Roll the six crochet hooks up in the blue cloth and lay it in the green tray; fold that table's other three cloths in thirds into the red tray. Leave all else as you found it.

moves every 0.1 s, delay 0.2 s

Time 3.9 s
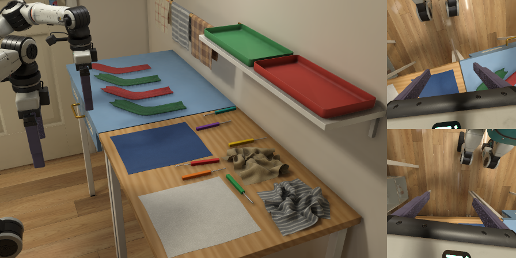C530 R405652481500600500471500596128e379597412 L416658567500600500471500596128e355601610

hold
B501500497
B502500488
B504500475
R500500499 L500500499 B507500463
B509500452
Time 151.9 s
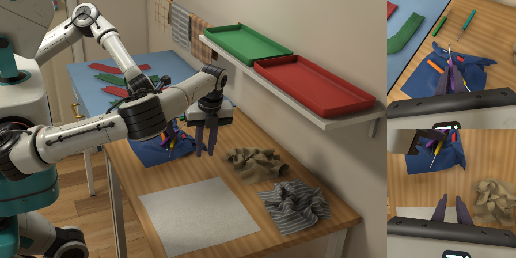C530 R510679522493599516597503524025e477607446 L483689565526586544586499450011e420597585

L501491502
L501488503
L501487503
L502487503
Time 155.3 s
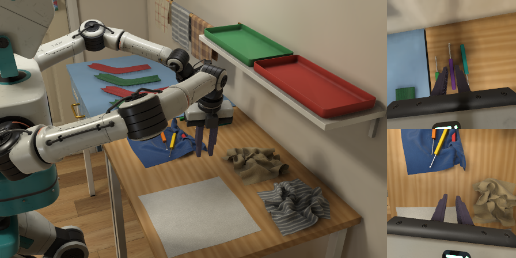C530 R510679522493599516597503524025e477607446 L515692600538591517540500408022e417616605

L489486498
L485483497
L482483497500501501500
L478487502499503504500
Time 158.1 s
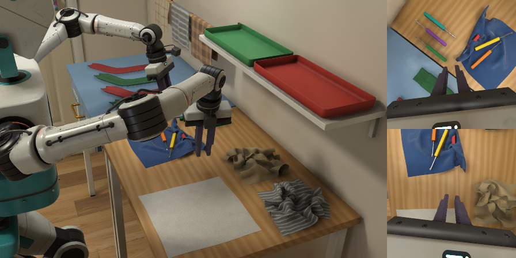C530 R508680524494598519598502521019e477607445 L480680597523597488460498408022e392611625

R484501520505506500500 L496502483497515498500
R482501522505506500500 L496502484498515498500
R481501523506506500500 L495502483498516498500
R481502524506505500500 L495502483497515498497
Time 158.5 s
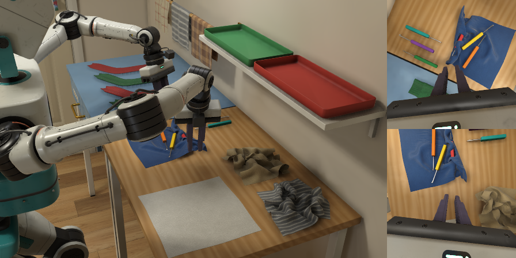C530 R501680533496596527599501512019e477607445 L478681590522595480440497420022e392614626

R481502524505505500500e499496507 L496501484498515498500
R481502524505506501500e498493509 L497502485498515498497
R482502522505506501500 L496502485497515498500
R484503521505505500500 L497502486497515498500
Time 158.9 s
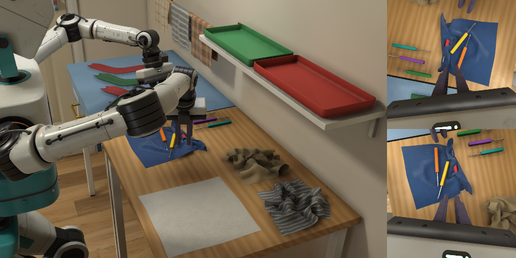C530 R492681543499594534600500503019e476605448 L476682583520594472422497437019e392617627

R486502519505505500500 L497502487498515498500
R488503516505505500500 L498502487498515498500
R492505512504503500500 L498505489498512498500e504503498
R497508509 L499508491499509498500
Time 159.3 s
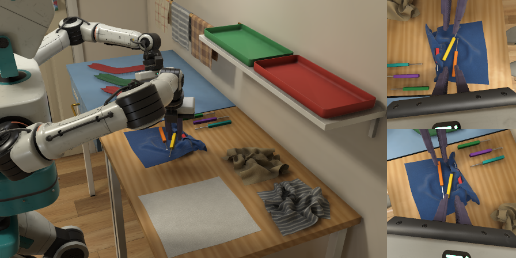C530 R485683552502591541600501495019e476603451 L475683577515592464410498457019e394620626

R498510508500500500500 L499509491499507499500
R498510507 L500510491499507499500
R499509505 L500510493499507499500
R499507504 L500508495499507499500
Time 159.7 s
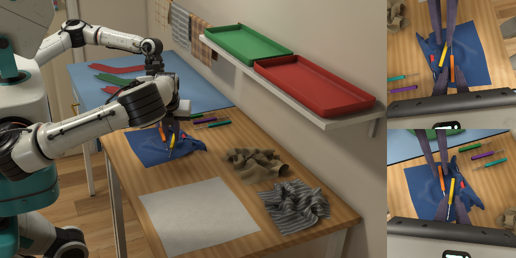C530 R484686555502591542600501494019e476605455 L475687573512591461405500469019e396622626

R499504502 L500504497
L500501499
hold
hold
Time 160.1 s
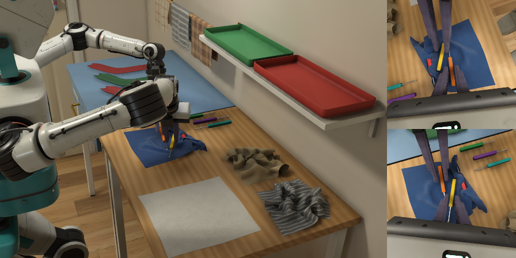C530 R484689556502591542600500494019e476605456 L475689571511591460403500475019e398623625

L500502501500501500500
L500503500
L500505500
L500506500
L500505500499500500500
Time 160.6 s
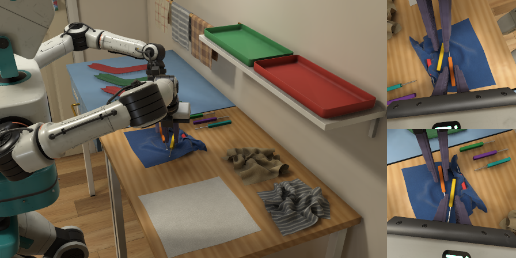C530 R484688556502591542600500494019e476605456 L475690571510591459403500476019e398624625

L500504500
hold
hold
L500500500500500500494
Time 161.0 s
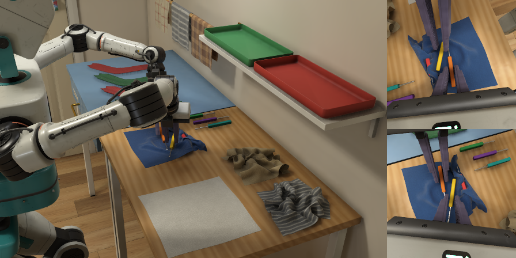C530 R484688556502591542600500494019e476605456 L475692571510590459403500476019e398625625

hold
hold
L500500500500500500496
hold
hold
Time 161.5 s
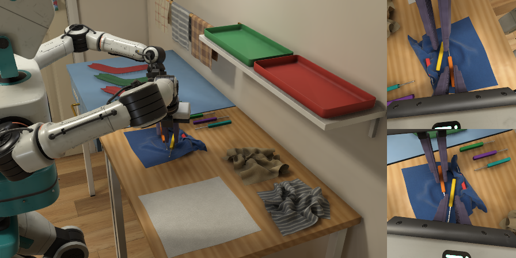C530 R484688556502591542600500494019e476605456 L475692571510590459403500476011e398625625

L500500500500500500497
L500500500500500500497
L500500500500500500497
hold
L500500500500500500497
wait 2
L500499503
L499497506
L499496508
L498495509
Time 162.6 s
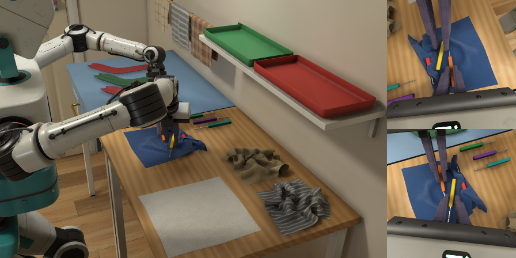C530 R484688556502591542600500494019e476605456 L475691573510590459403500476010e397625626

L497493512
L496490515
L495489518
L494489518
